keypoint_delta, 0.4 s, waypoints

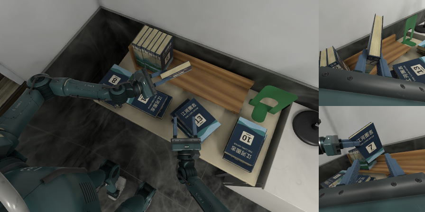R 53 722 232, -1 -17 99, 100 9 2, 62. L -18 667 407, 84 23 50, 39 40 -83, 23. Base. Camera 1695, -6 92 38, 100 7 0

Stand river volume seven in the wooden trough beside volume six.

R462499519558487509534554487 L523478523448518566454545523
